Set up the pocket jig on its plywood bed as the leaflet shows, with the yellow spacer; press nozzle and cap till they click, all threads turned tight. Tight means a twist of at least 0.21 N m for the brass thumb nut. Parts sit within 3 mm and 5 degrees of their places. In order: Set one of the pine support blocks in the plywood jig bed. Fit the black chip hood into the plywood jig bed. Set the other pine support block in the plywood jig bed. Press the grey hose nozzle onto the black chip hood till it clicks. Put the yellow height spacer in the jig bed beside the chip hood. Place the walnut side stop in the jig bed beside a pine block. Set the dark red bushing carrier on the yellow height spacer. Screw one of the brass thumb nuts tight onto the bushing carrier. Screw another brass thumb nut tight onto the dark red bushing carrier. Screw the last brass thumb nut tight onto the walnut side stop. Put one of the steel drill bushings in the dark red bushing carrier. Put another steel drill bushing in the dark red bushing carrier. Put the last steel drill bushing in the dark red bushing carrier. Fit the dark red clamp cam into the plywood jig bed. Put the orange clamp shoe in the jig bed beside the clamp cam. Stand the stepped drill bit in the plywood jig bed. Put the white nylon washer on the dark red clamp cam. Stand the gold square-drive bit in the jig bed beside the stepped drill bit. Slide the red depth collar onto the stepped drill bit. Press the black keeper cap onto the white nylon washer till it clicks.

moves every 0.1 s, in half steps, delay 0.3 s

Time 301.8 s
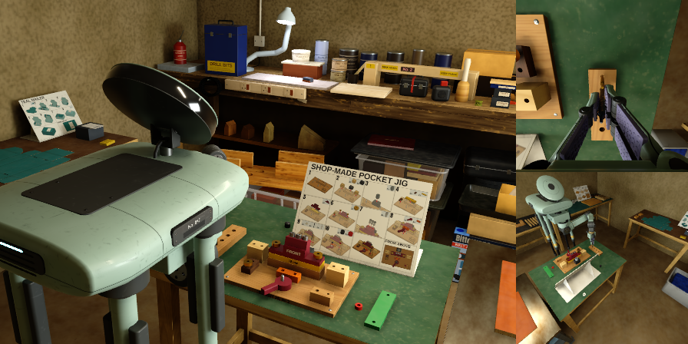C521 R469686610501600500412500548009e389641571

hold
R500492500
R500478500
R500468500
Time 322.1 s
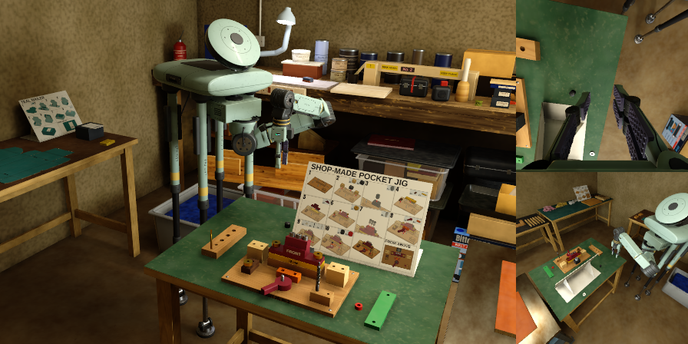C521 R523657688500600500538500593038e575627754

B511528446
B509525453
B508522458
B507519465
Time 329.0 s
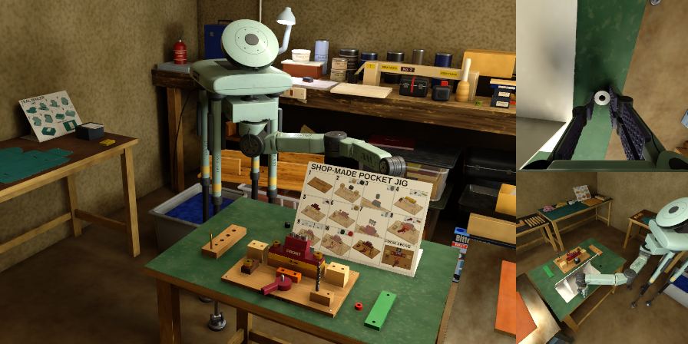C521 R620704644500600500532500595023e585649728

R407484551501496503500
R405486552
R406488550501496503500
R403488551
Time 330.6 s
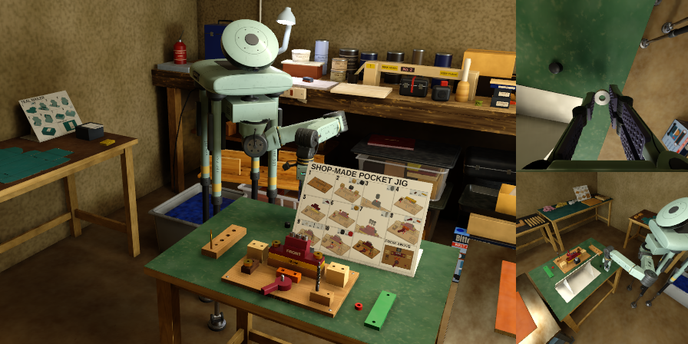C521 R540689677501600500523500597023e587633753

R396488463499496502500e468490399
R400488464e467506398
R397488465499496502500e457498400
R397488465e447490407
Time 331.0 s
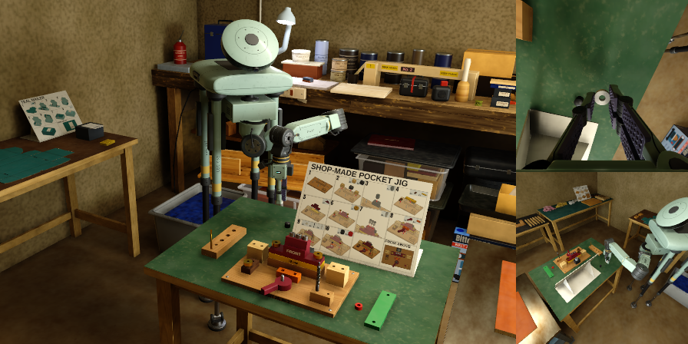C521 R520686671501600500521500598023e581629733

R395488465500496500500e442508400
R397490465e435512404
R400490464499498502500
R399488466497496501500
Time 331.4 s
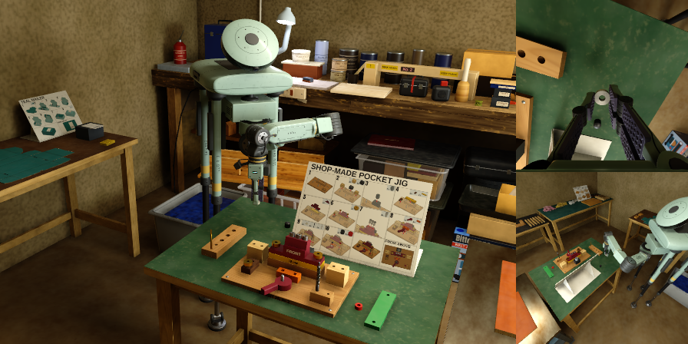C521 R495683662501600500518500598023e570629711

R397486465
R403490466499498502500
R423498472499498502500
R446508483
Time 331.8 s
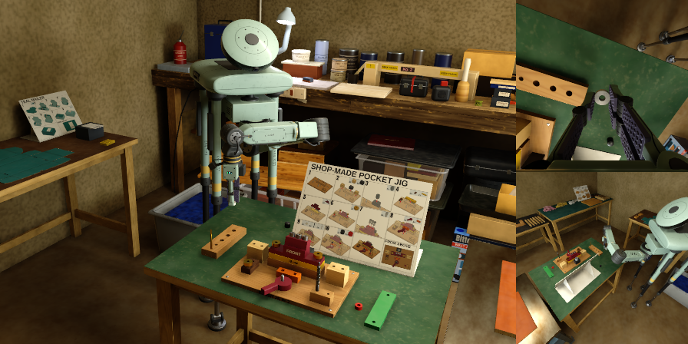C521 R476681656501600500516500599023e553627695

R475508491
hold
R500500500
hold
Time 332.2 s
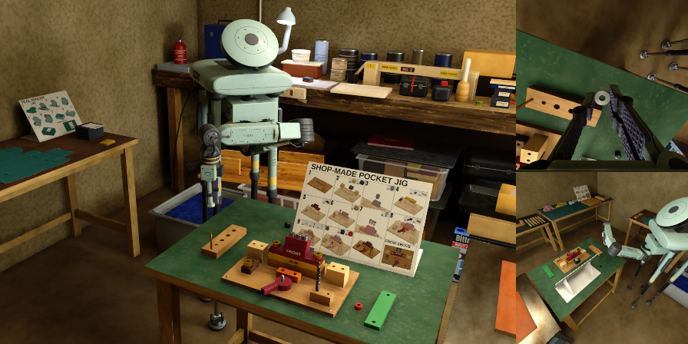C521 R461681651500600500515500599023e543626688

hold
B500499501
B500497502
B500495503
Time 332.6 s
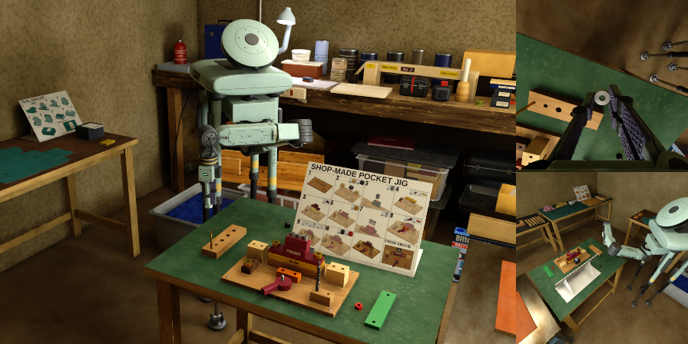C521 R461682651500600500515500599023e543626688

B501492504
B501490505
B501488506
B501487507
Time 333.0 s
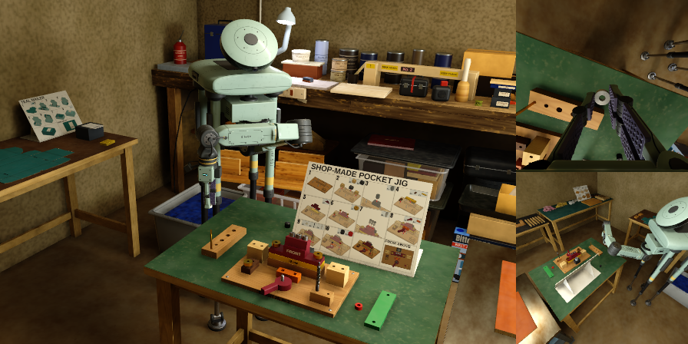C521 R460681650500600500514500599023e542626687

B501484509
B502482510
B502480511
B502479511
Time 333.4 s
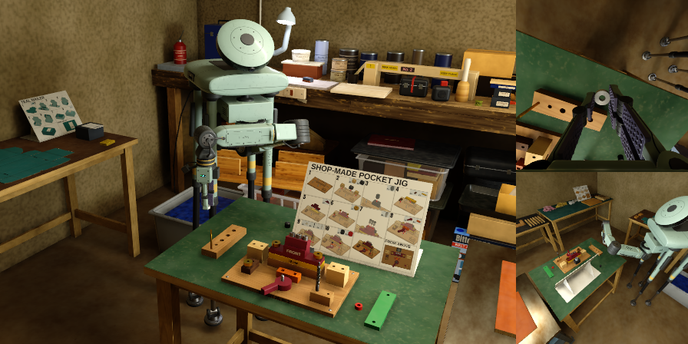C521 R458682647500600500512500599023e539626686

B502477512
R500500500 B502475514
B502473515
B503471516
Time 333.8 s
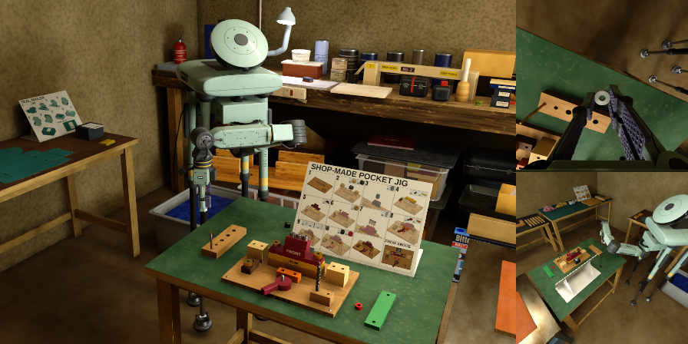C521 R455682642500600500508500600023e535626684

B503470516
B503468518
B503466519
B504465519
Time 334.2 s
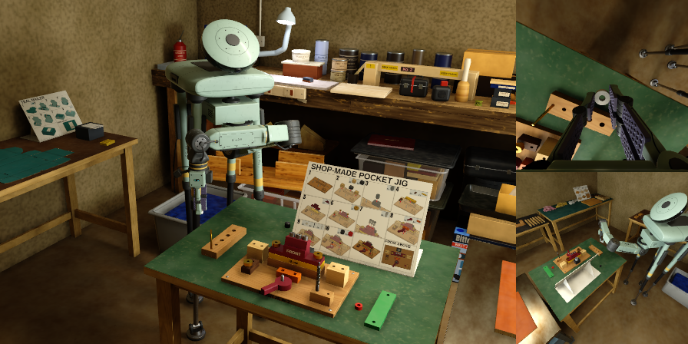C521 R452682635500600500503500600023e530626682

B504464519
B504462521
B503461521
B504460522
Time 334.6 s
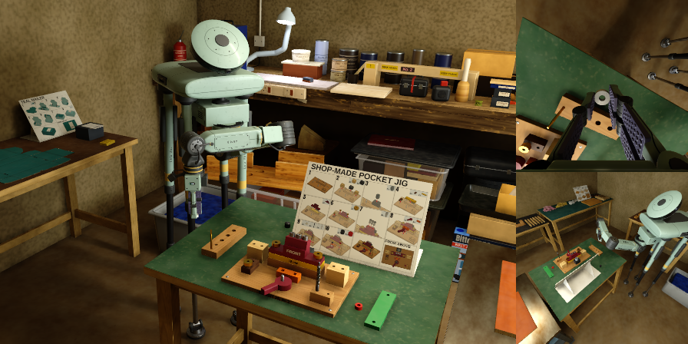C521 R449682627500600500497500600023e524626678

B504459522
B504458523
B504457524
B505457524
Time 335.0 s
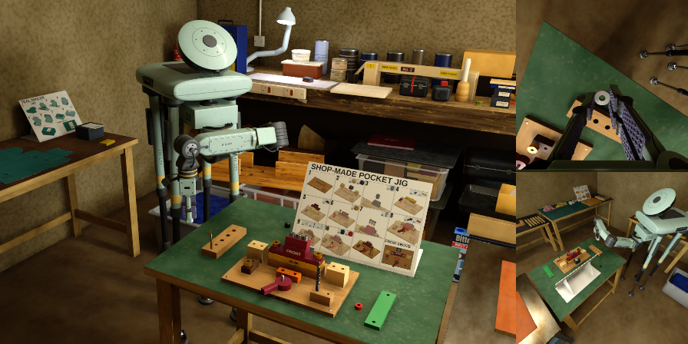C521 R446682619500600500491500600023e517626674

B505455524
B505455524
B504454525
B504455525
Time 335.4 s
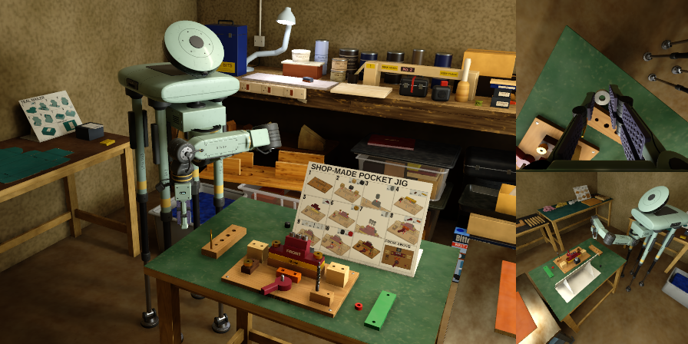C521 R443682608500600500484500599023e510626668

B505454525
B505454525
B505453526
B505453526
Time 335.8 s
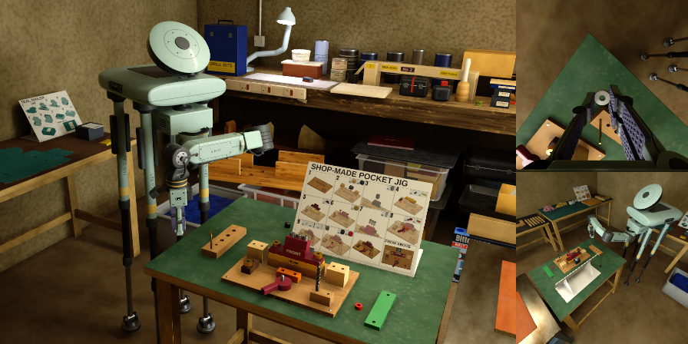C521 R440682597500600500477500597023e503626662

B505453526
B505455525
B505454525
B504455525
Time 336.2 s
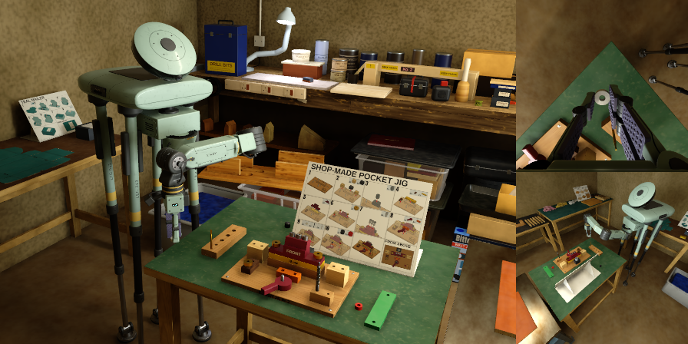C521 R439682586500600500469500595023e496626655

B504454525
B504455525
B505455524
B505458523
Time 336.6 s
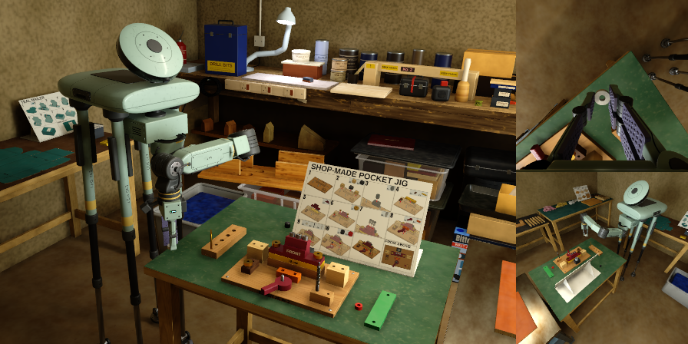C521 R439682575500600500462500592023e490626648

B504458523
B504459522
B504460522
B504461522
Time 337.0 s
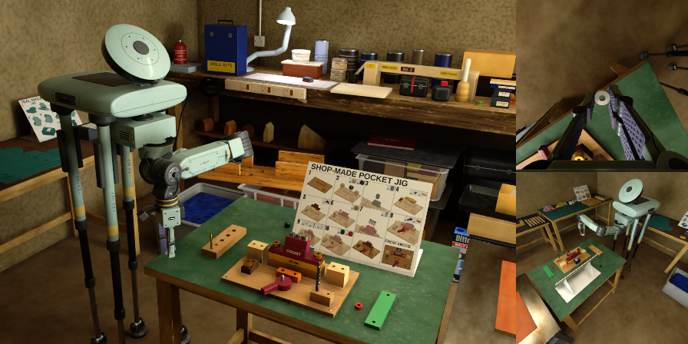C521 R439682564500600500455500589023e485626641

B504462521
B503464519
B503465519
B503466519
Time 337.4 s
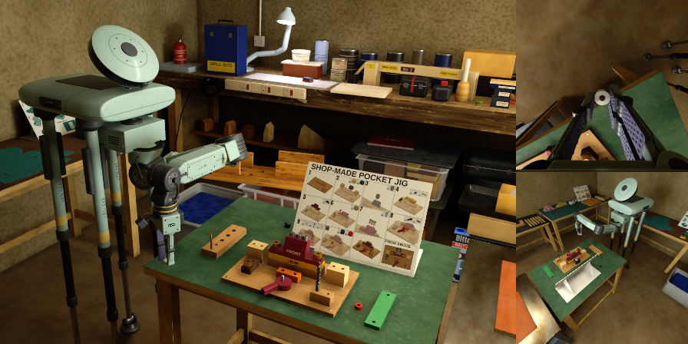C521 R440682553500600500449500586023e481626634

B503467518
B503469516
B503471516
B503473515
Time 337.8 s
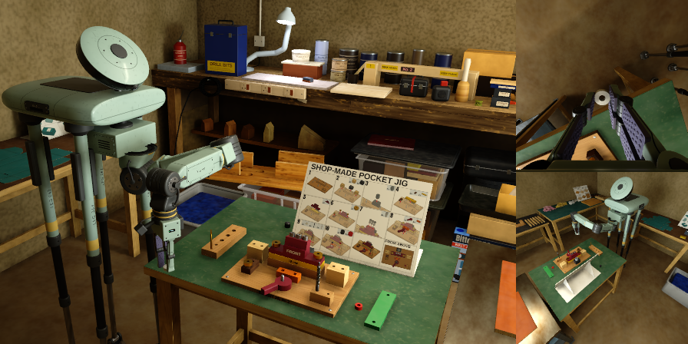C521 R441682546500600500445500583023e477626628

B502475514
B502477513
B502478512
B502480511
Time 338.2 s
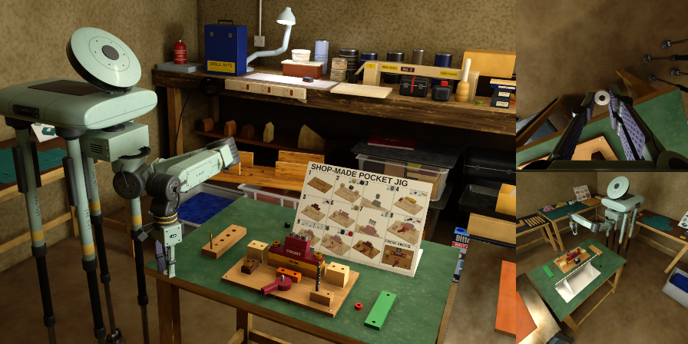C521 R442682539500600500441500581023e475626623

B502482510
B501484508
B501486507
B501488506
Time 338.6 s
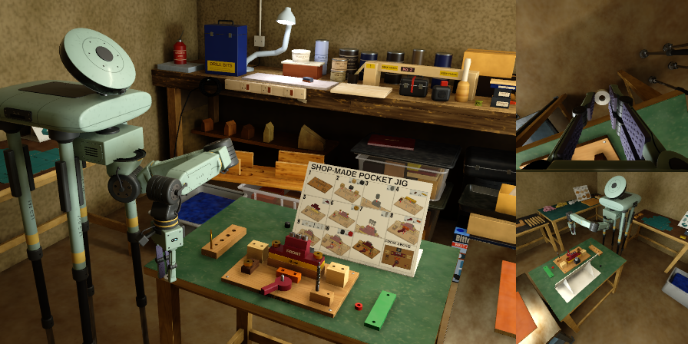C521 R444682534500600500438500579023e474626619

B501490506
B501493505
B500495503
hold
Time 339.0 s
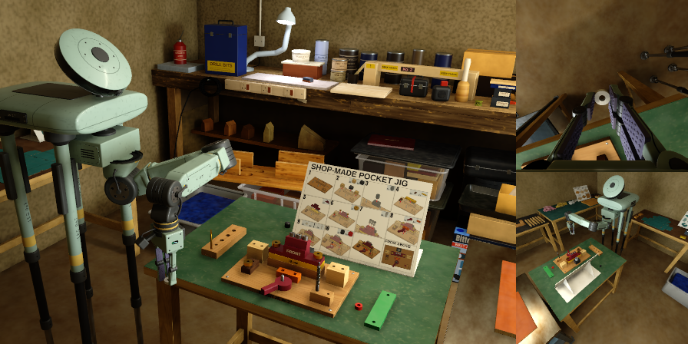C521 R445682531500600500437500577023e472626617

B500499500
hold
hold
hold
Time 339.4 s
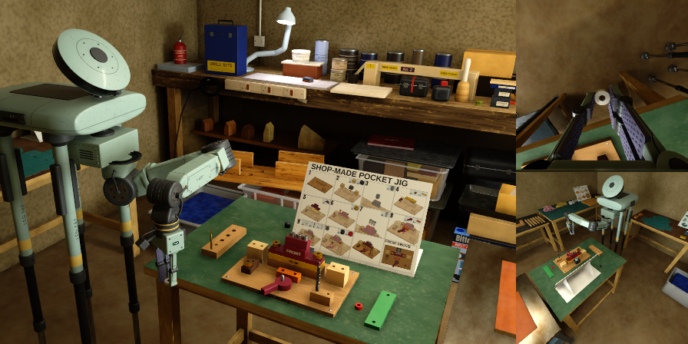C521 R444682530500600500436500577023e472626616

hold
B500499501
B500497503
B500495506
B500492509
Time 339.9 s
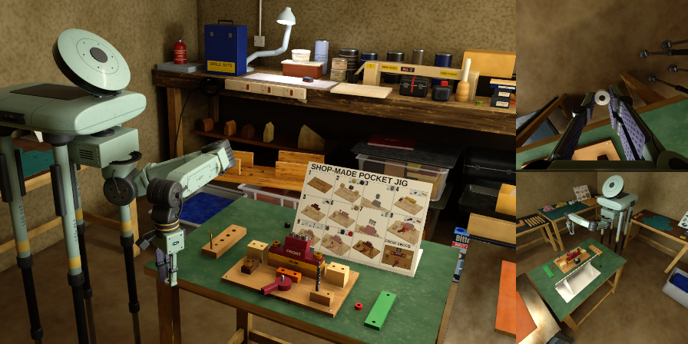C521 R445682530500600500436500577023e472626616

B500489511
B500485514
B501483518
B501481520
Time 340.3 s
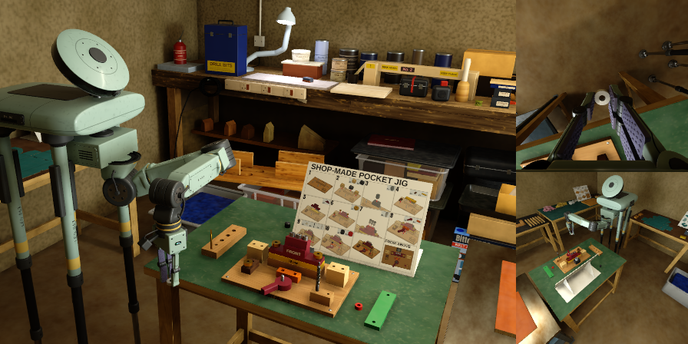C521 R447682530500600500435500576023e472626616

B501478523
B500475526
B500473528
B501470530
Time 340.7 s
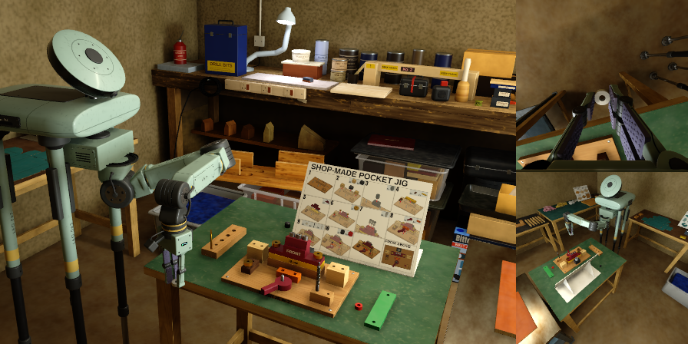C521 R452682529500600500429500571023e471626617

B501468533
B501466535
B501465536
B502464538
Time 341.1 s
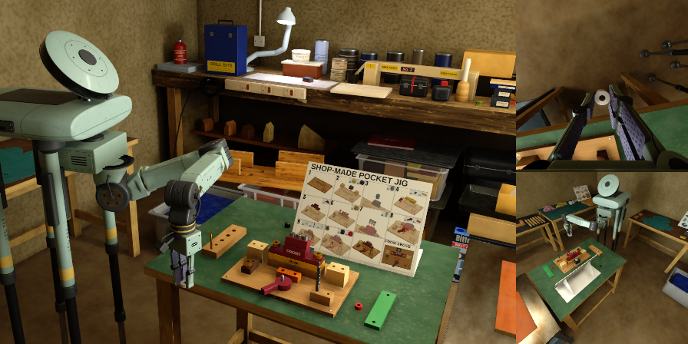C521 R459682528500600500423500564023e470626617

B502462541
B502460541
B502458543
B502457545
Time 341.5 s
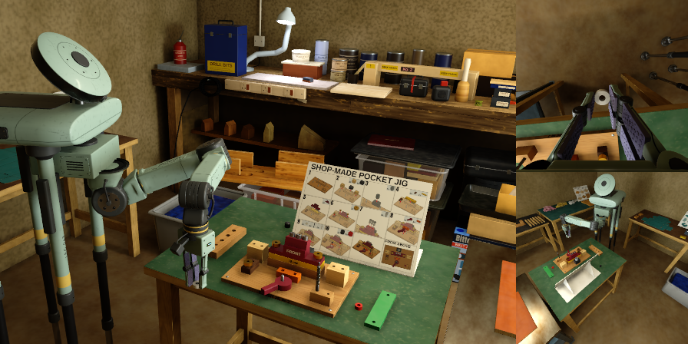C521 R466682527500600500417500556023e468626618

B502457546
B502456546
B502454547
B502454547
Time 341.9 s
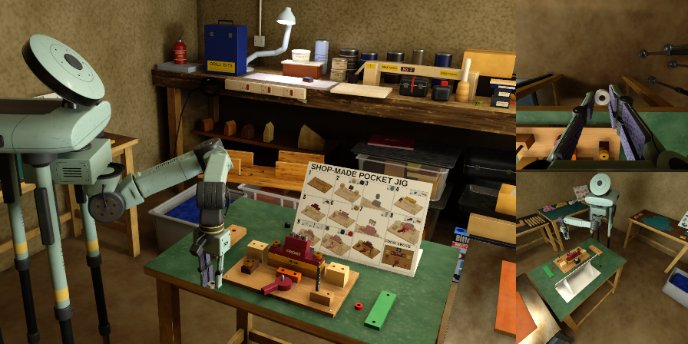C521 R477682528500600500410500543023e466626618

B502454548
B502455548
B503454548
B503453548
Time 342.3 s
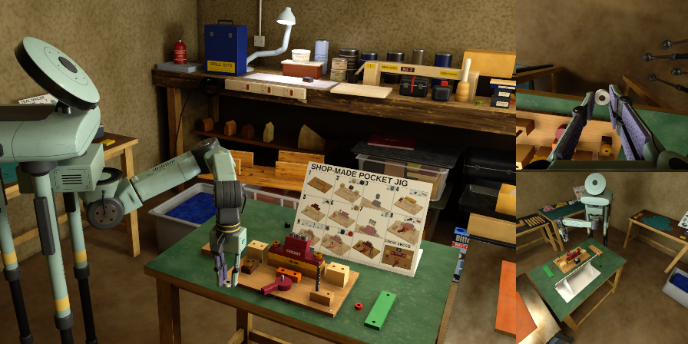C521 R488682531500600500404500529023e464626618

B502455547
B502455547
B502457545
B502457545
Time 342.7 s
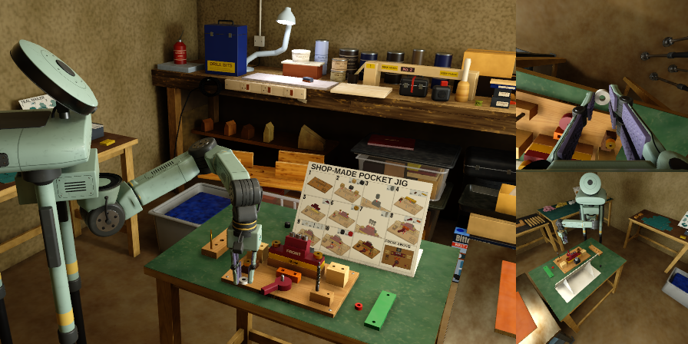C521 R497682534500600500401500517023e462626617

B502458544
B502458543
B501461541
B501462539
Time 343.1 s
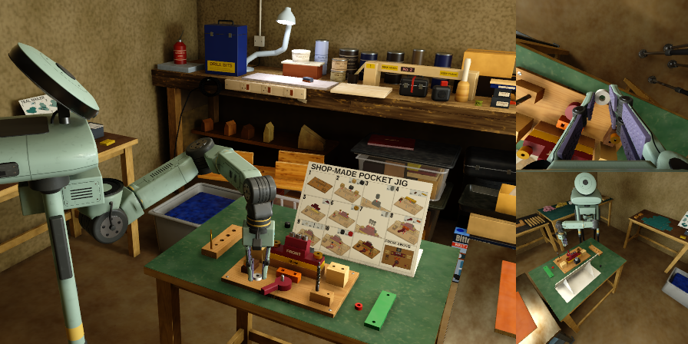C521 R507682540500600500400500502023e460626617

B501465537
B501466535
B501467534
B501469532
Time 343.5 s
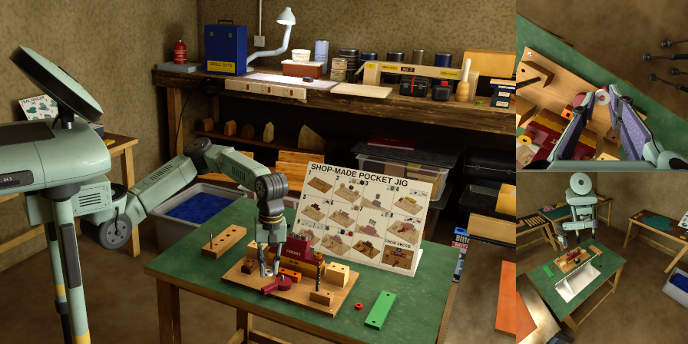C521 R513682544500600500400500492023e458626616

B501472529
B501475526
B501477524
B501480521
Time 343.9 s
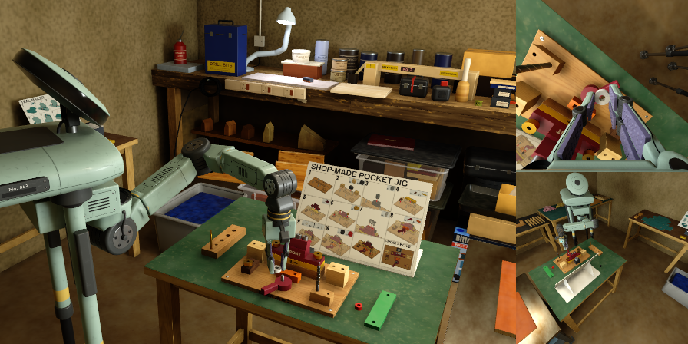C521 R519682550500600500402500481023e457626615

B500482519
B500485516
B500488513
B500490510
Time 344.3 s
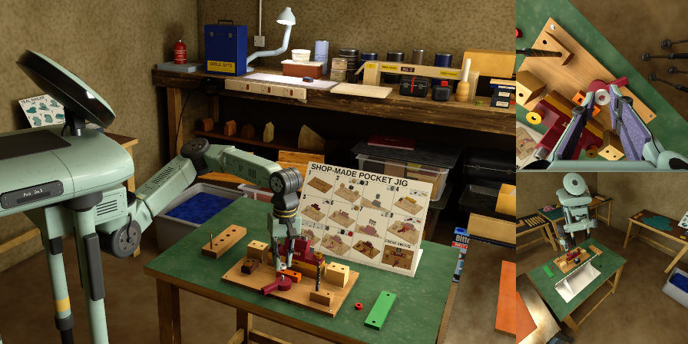C521 R522682553500600500403500475023e456626614

B500493507
B500496505
hold
hold
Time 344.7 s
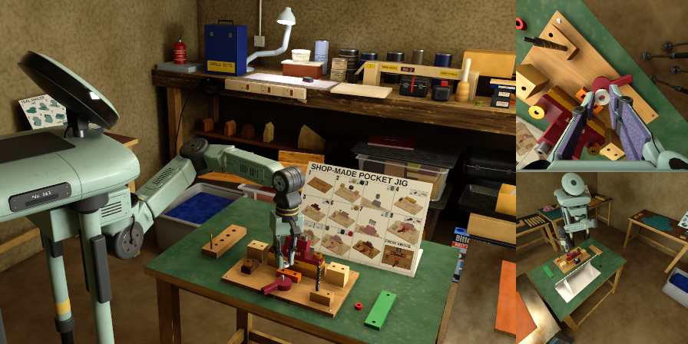C521 R524682555500600500404500472023e456626614

hold
R499500502
R497504512
R497510521
R496524518
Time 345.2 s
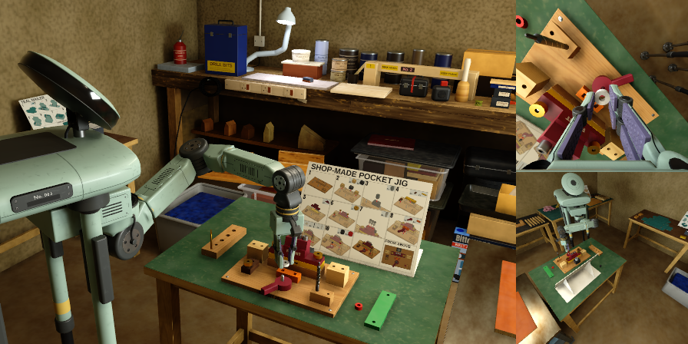C521 R524682555500600500404500472023e455626614

R498534510
R498534499
R499524493
R499512493
